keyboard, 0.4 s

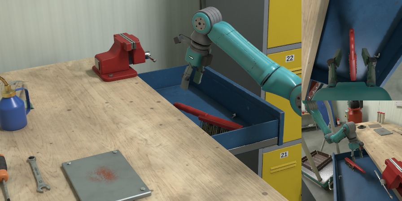R 105 612 1584, -22 95 20, 68 0 74, 57. Camera 781, -2 39 92, 100 5 0

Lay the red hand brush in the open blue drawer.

esc
